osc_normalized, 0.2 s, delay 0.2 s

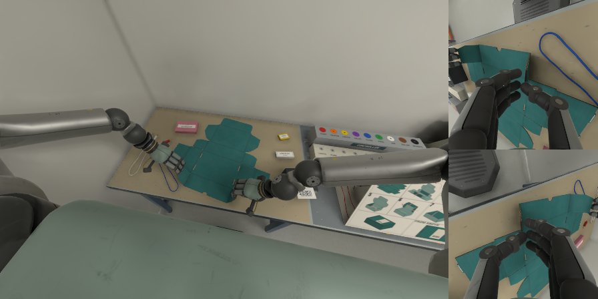R 332 -9 75, 10 52 -85, 16 83 53, 0, tips 0 -2 140, 23 11 146, 0 13 147, -23 11 146. L 388 283 79, -9 -54 -84, 16 82 -55, 0, tips 0 4 141, 23 -11 147, 0 -12 147, -23 -11 147. Base. Head 11 56. Camera 122 15 702, 55 11 -83, 19 -98 0

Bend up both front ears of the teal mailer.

[0.000, 0.000, 0.000, 0.000, 0.000, 0.000, 0.86, 0.000, -0.017, 0.011, 0.000, 0.000, 0.000, 0.000, 0.000, 0.000, 0.000, 0.000, 0.000, 0.000, 0.000, 0.000, 0.000, 0.000, 0.000, 0.60, 0.000, 0.017, 0.002, 0.000, 0.000, 0.000, 0.000, 0.000, 0.000, 0.000, 0.000, 0.000, 0.000, 0.000, 0.000, 0.000, 0.000]
